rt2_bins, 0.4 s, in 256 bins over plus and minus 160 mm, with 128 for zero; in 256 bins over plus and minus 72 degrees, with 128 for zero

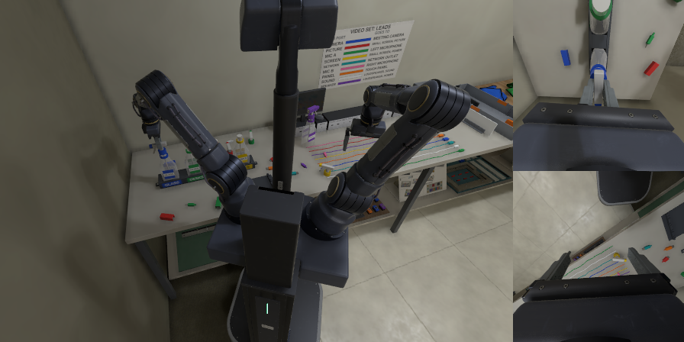R 332 -251 319, 0 0 -100, 0 100 0, 110. L 285 613 242, -1 1 -100, -89 -46 0, 16. Base. Camera -536 -69 970, 70 20 -69, 24 -97 -3

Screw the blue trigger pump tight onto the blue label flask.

0 128 128 128 128 128 128 0 128 128 128 127 128 44 236 128 128 128
